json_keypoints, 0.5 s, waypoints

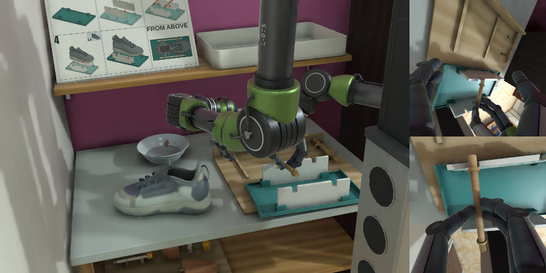R 346 78 875, 9 0 -100, -5 -100 0, 5, tips 0 -11 144, 12 12 147, -12 12 146. L 465 163 913, 20 -57 -80, 22 -77 60, 116, tips 0 67 145, 12 -66 147, -12 -66 147. Base. Camera -628 509 1458, 89 -19 -42, -23 -97 -5
{"right": {"points": [335.4, 78.0, 994.7, 346.4, 90.8, 875.2, 345.2, 65.4, 875.1], "thumb": [0.0, -11.0, 144.5], "index": [11.5, 11.5, 146.6], "middle": [-11.5, 11.6, 145.9]}, "left": {"points": [441.8, 231.1, 1008.2, 480.0, 110.2, 953.6, 450.5, 214.8, 871.5], "thumb": [0.0, 67.3, 145.4], "index": [11.5, -66.1, 146.9], "middle": [-11.5, -66.0, 146.7]}, "base": [0.0, 0.0, 0.000]}

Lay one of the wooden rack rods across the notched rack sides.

{"right": {"points": [326.4, 79.5, 973.1, 344.9, 88.3, 854.4, 343.6, 68.3, 854.4], "thumb": [0.0, 8.1, 135.4], "index": [11.5, -6.3, 138.6], "middle": [-11.5, -4.3, 138.3]}, "left": {"points": [441.6, 231.1, 1008.3, 479.8, 110.3, 953.7, 450.4, 214.9, 871.6], "thumb": [0.0, 67.6, 145.4], "index": [11.5, -66.4, 146.9], "middle": [-11.5, -65.9, 146.8]}, "base": [0.0, -0.1, 0.000]}
